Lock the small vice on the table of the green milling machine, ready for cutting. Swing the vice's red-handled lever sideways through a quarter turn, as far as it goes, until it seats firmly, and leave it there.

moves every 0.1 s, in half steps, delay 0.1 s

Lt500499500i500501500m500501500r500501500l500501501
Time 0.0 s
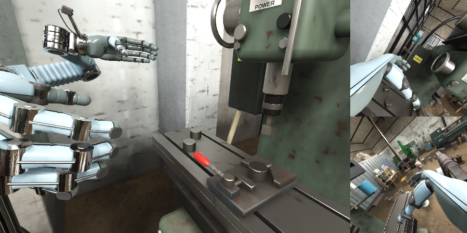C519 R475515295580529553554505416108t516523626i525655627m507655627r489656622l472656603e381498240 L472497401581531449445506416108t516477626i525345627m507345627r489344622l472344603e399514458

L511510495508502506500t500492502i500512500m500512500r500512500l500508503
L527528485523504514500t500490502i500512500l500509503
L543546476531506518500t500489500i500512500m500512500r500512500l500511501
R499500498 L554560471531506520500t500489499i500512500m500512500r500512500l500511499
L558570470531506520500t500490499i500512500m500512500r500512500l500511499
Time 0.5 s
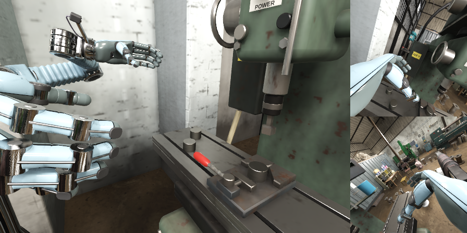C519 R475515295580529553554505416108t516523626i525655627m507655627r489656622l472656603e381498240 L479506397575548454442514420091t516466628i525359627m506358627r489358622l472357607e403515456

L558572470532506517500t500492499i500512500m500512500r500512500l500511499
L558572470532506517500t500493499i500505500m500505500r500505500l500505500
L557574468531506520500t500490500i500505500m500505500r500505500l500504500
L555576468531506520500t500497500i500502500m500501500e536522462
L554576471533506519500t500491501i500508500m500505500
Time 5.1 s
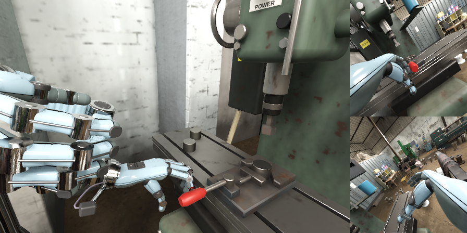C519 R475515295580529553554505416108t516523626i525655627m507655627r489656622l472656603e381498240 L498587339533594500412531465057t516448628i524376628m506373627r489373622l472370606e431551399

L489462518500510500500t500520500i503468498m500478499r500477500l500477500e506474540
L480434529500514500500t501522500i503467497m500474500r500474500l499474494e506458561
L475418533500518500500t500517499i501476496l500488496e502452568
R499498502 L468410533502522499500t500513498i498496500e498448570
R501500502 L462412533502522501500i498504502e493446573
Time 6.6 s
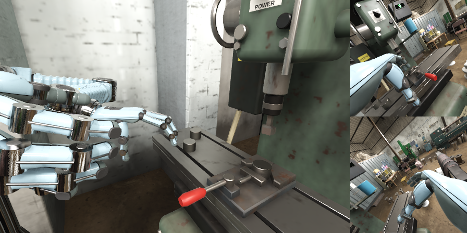C519 R475515295580529553554505416108t516523626i525655627m507655627r489656622l472656603e381498240 L482557351532594491405531492108t516477626i525345627m507345628r489344623l472344603e428533428

hold
hold
hold
hold
hold
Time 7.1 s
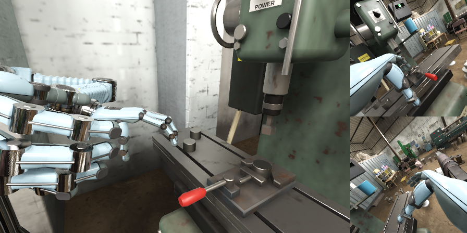C519 R475515295580529553554505416108t516523626i525655627m507655627r489656622l472656603e381498240 L482557351532594491405531492108t516477626i525345627m507345628r489344623l472344603e428533428

hold
hold
hold
hold
hold
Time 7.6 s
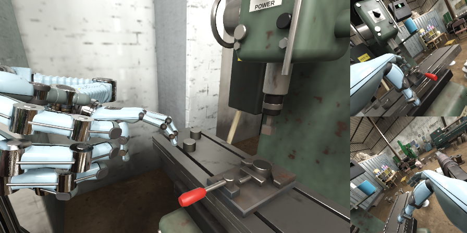C519 R475515295580529553554505416108t516523626i525655627m507655627r489656622l472656603e381498240 L482557351532594491405531492108t516477626i525345627m507345628r489344623l472344603e428533428

done
